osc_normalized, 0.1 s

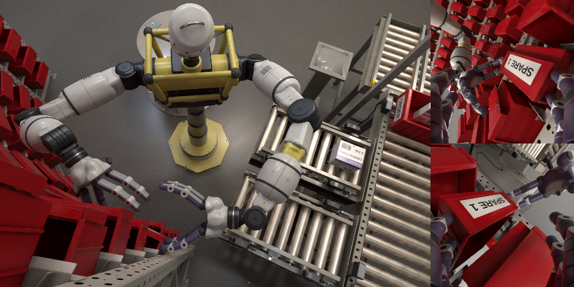R 777 -300 1389, 73 54 -43, -17 74 65, 202, tips 29 -120 234, 29 117 235, -29 117 235, -29 -120 233. L 801 -140 1349, -14 -98 -12, 92 -9 -39, 202, tips 29 119 234, 29 -117 235, -29 -117 234, -29 119 234. Camera 913 10 2365, -36 6 -93, 10 99 3

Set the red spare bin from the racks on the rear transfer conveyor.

[-0.017, 0.004, 0.000, 0.013, -0.005, 0.027, -0.98, 0.000, 0.000, 0.000, 0.000, 0.000, 0.000, 0.000, 0.000, 0.000, 0.000, 0.000, 0.000, -0.037, -0.017, 0.001, -0.008, 0.004, -0.009, -0.97, 0.000, 0.000, 0.000, 0.000, 0.000, 0.000, 0.000, 0.000, 0.000, 0.000, 0.000, 0.000]
